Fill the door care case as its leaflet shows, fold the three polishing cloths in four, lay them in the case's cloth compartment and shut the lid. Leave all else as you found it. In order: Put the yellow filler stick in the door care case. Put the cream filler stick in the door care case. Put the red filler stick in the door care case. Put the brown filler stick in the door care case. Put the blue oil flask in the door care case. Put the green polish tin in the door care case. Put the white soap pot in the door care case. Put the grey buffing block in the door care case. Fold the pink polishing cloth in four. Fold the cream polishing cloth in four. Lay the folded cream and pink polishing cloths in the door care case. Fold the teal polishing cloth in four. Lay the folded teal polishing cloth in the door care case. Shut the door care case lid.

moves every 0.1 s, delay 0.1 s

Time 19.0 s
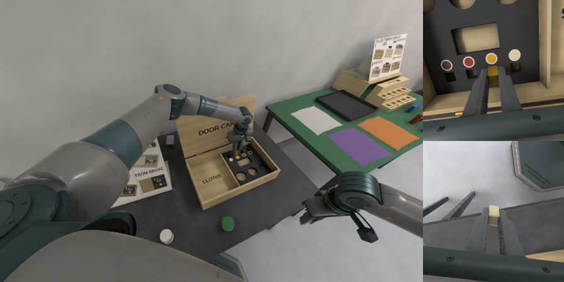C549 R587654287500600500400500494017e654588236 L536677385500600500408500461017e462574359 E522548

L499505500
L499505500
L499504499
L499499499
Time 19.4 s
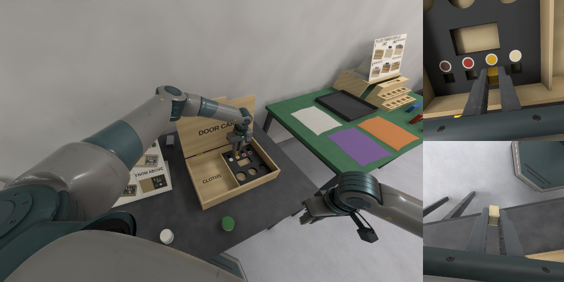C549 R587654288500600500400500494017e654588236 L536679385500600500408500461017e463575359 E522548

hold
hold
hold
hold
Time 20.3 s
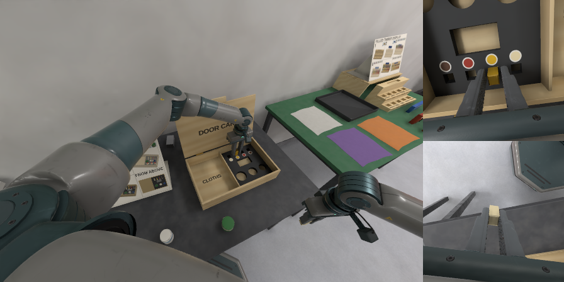C549 R587654287500600500400500494017e654588236 L536679385500600500408500461028e463575359 E522548

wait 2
L499496500
L499492500
L498482499
L497472498500500499503
L494463494
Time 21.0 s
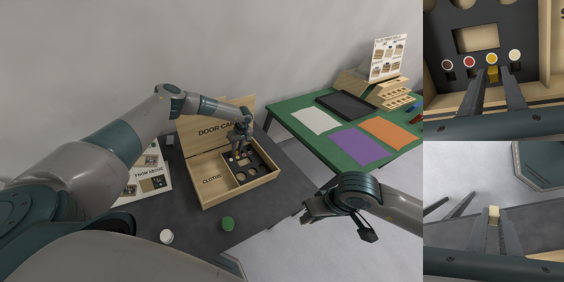C549 R587654287500600500400500494017e654588236 L536675385500600500408500461028e462573359 E522548

L490456488500500500507
L485453480
L480450475499500500506
R498499501 L476450471
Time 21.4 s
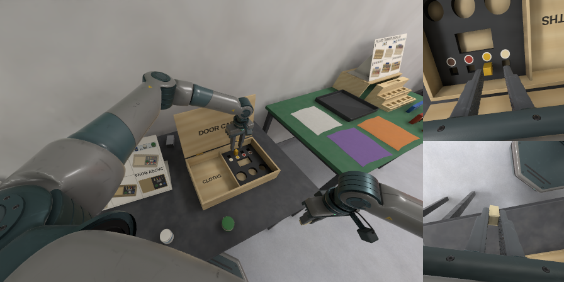C549 R587654287500600500400500494017e654588236 L533661380500600501408501461044e456564361 E522548

R496499503 L472451471
R492499510500499500500 L465456473
R487499517500498500500 L457461477499501501500
R481499526500497500500 L450466482499502501500e452476496
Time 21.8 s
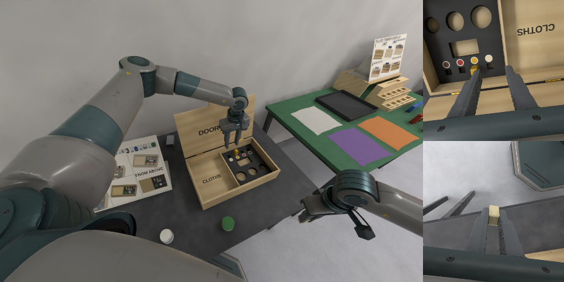C549 R586654290500600500400500493017e654589238 L523645372501600501408501461044e443554363 E522548

R476499532500496499500 L445470485499503500500e448479493
R474499537501496499500 L442472487e445481490
R472500538501495500500 L441473487499503500500e441483486
R472500539501495500500 L441472487
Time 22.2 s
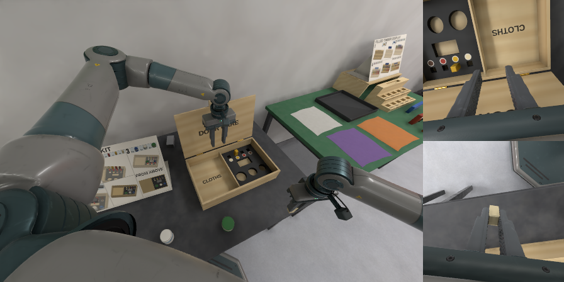C549 R579655300501600500401501489017e648592250 L505635366501600500407501463044e425547360 E522548

R472500539501495500500 L441472486499503501500
R473499539501496500500 L442471487499503501500
R473499539500496500500 L442472487
R473499539500496500500 L442472487499503501500
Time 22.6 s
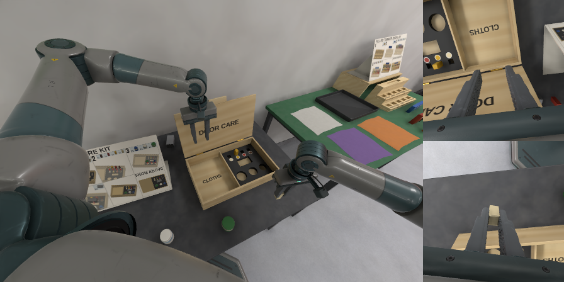C549 R569654314500600500401500484017e640593265 L486625362501600500406501467044e405541354 E522548

R473499539501495500500 L442473487
R473500538501495500500 L442474492500503501500e448494466
R473500538501495500500 L443477498500503501500
R473500538501496500500 L445483509500503501500
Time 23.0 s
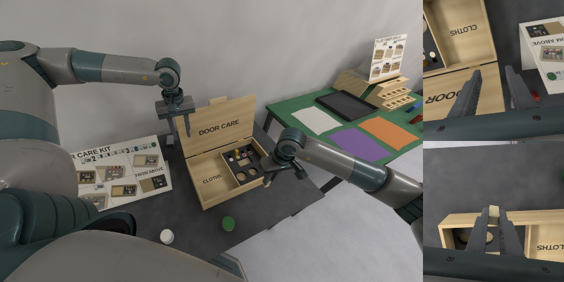C549 R560655328500600499402500478017e630594277 L466616359501600500405501470044e385539343 E522548

R473500538501496500500 L446488519499503501500
R474500539501496500500 L447492528499504500500
R474499539501495500500 L448494533500504500500
R474499539501495500500 L448496534500504501500
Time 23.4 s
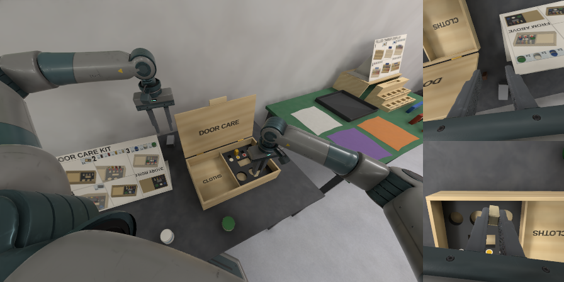C549 R551655341501600499404500473017e619592288 L448612367501600499404501474044e372541331 E522548

R473499538501495500500 L449498535501504501500e486504485
R474499538501496500500 L452504535
R474499539501496500500 L457511537501502501500
R474500539501496500500 L463521539
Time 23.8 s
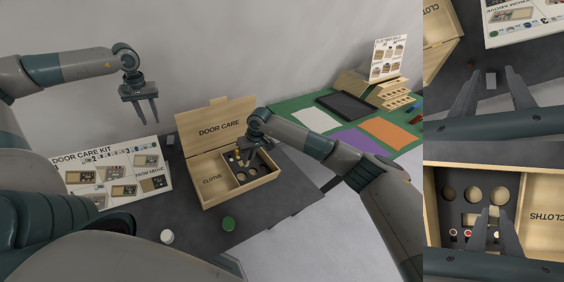C549 R542655355501600499405500468017e607590298 L431613379501600499403501478044e365543325 E522548

R474500539501495500500e456495521 L468529541
R475501537502495500500 L472535541
R477502534502496500500 L474538539
R481506529501497500500 L478541534
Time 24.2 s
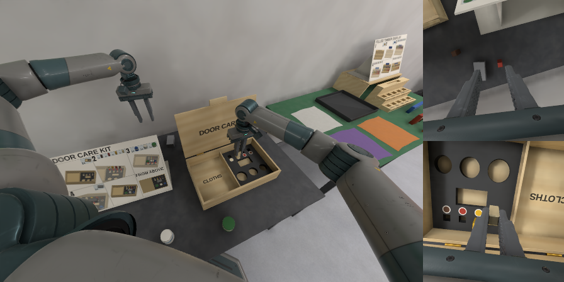C549 R533656368501600499407500463017e593588305 L420623393501600499402501478044e366546326 E522548

R485511523 L483546527
R490517516 L490552517e515514516
R493520512 L496557508e514515515
R495522509 L500560502e515518514
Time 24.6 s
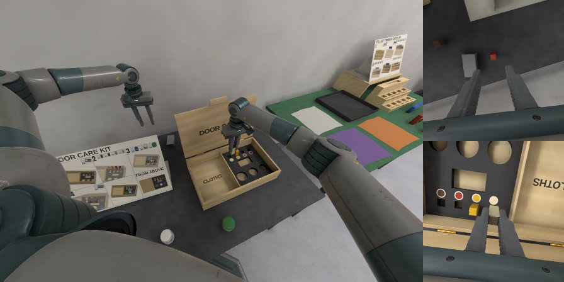C549 R528660376501600499408500461017e581587309 L414639402501600499402500478044e371550330 E522548

R497522508 L502561499e515520514
R497519507 L501559499
R498516506 L501553498
R498510503 L501538498
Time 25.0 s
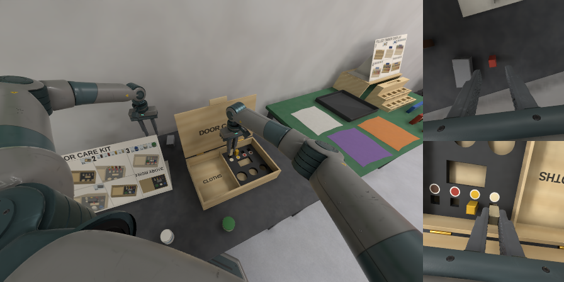C549 R527668379501600499408500461017e575589309 L414660402500600499402500478044e375555335 E522548

R499506501 L501524498
hold
hold
hold
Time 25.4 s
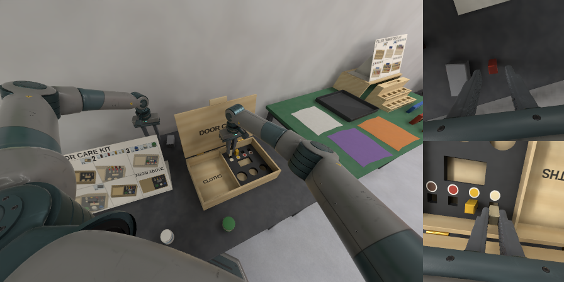C549 R526670380501600500408500461017e572590309 L414669402500600500402500478044e377560336 E522548

L500499499
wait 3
L501498498
R502498497 L502498498
L502498498
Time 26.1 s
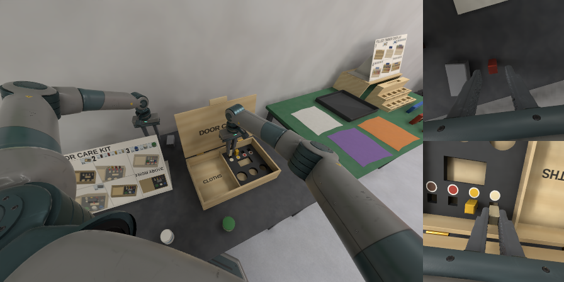C549 R526670380501600500408500461017e572590309 L414669402500600500402500478044e377560336 E522548

R502499497 L502498498
hold
R501499498
hold
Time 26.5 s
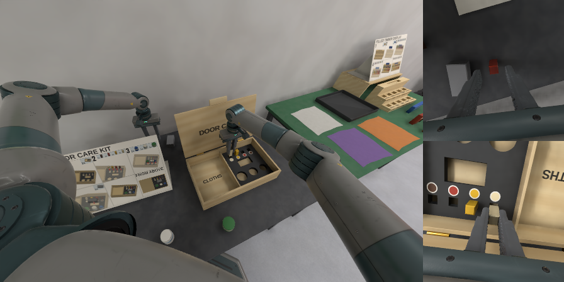C549 R527670380501600500408500461017e573590309 L415669402500600500402500478044e377560336 E522548

hold
L501501498
R501500498 L501504499500501500495
R501502499501499501500 L500512499
R501504499 L500519499500501500495
R500505499 L500524498
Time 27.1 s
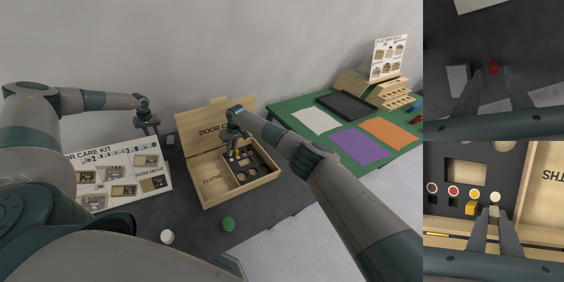C549 R527671380500600500408500461017e573591309 L415671402501600500402500479039e378561337 E522548

R500504499 L501524499500501500496
R500503499 L501519499
L501512499
hold
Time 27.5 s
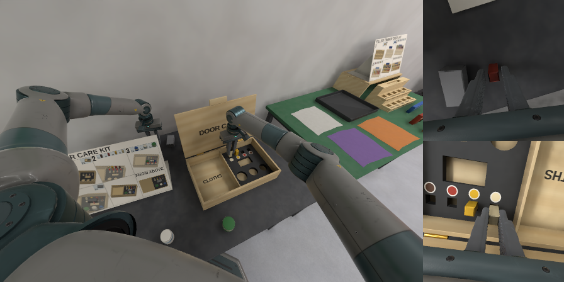C549 R527672380500600500408500460017e573592309 L415679402501600499402500480030e381565339 E522548

R500499498 L501501498
hold
hold
hold
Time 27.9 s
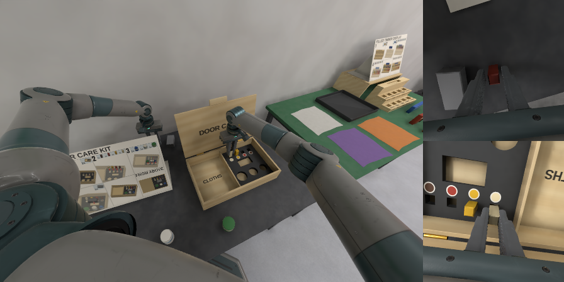C549 R527673380500600500408500460017e573592309 L415681402501600500402500480030e381566339 E522548

hold
R501501498
R501503498
R501505498
R500505499
R500505499
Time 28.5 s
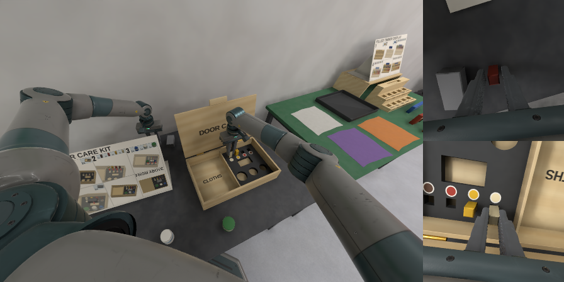C549 R527674380500600500408500460017e573592308 L415681402501600500402500480030e381566339 E522548

R501505498
R501505498
R501505498
R500505498
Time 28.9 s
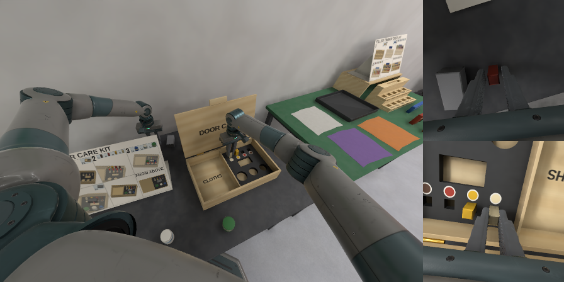C549 R527676380500600500408500460017e572593308 L415681402501600500402500480030e381566339 E522548

R500505498
R500505499
R501505499
R501499498
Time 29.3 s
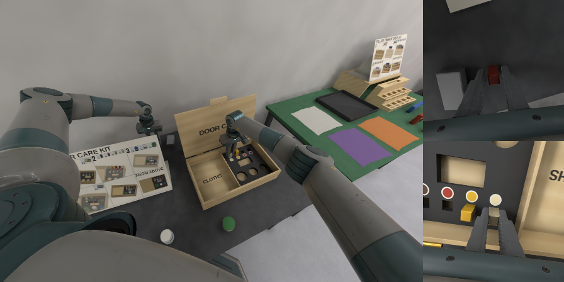C549 R527678380500600500408500460017e571594308 L415681402501600500402500480030e381566339 E522548

hold
hold
hold
hold
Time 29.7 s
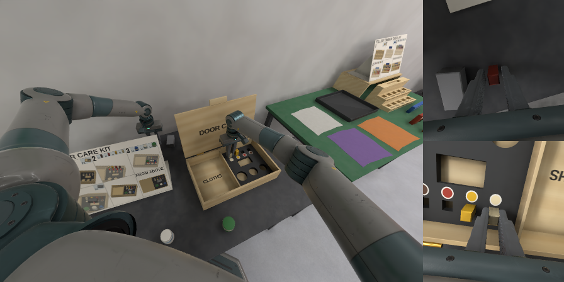C549 R527678380500600500408500460017e571594308 L415681402501600500402500480030e381566339 E522548

hold
R501499498500500500510 L500498498500500500495
hold
L501498499500500500495
R500498499
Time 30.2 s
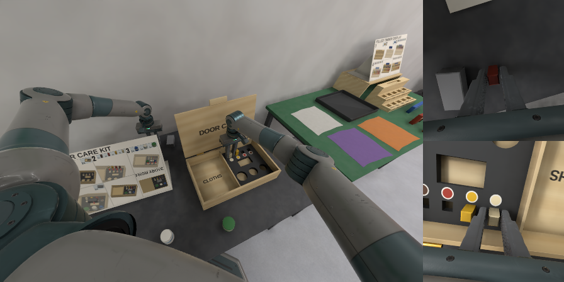C549 R527678380500600500408500460027e571594308 L415681402501600499402500480025e381566339 E522548

L501498499500500500495
hold
L500499498500500500495
hold
hold
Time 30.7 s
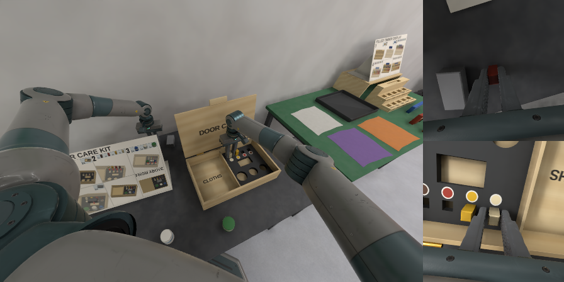C549 R527678380500600500408500460027e571594308 L415681402501600499402501480017e381566339 E522548

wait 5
R500498498 L500496498
R500496498 L500490498
R501493498 L501475499
R501488498 L501459499
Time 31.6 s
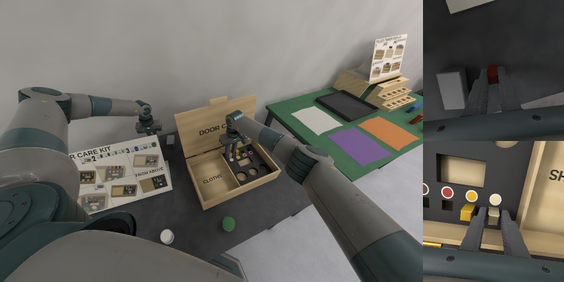C549 R527678380500600500408500460027e571594308 L414679402501600499402500480017e381565338 E522548

R501483498 L501446499
R501479498 L501439498
R501477497499501500500 L501436498
R503475495499502500506 L501435498e490477493
